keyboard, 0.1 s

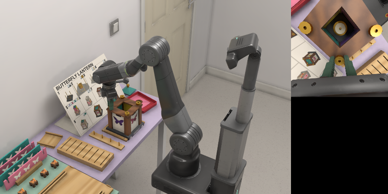R -174 1215 1582, 0 100 0, 34 0 -94, 23. Base. Camera 1378, 0 59 81, 100 -1 0

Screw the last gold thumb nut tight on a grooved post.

> e11 x23
